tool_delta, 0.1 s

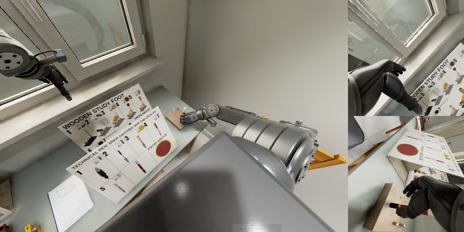R 79 621 394, -25 82 51, -90 0 -44, 36, tips 12 15 105, 18 64 105, 3 64 105, -11 64 102, -23 66 92. L -362 269 296, 0 100 0, 59 0 -81, 81, tips 13 10 103, 18 -89 104, 3 -90 105, -11 -90 102, -24 -88 86. Base. Head -36 55. Camera 711, 0 82 57, 100 0 0

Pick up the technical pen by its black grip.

R506500509500500500501t500500500i500500500m500500500r500499500l500500500 L500500500500500500500 B500500500
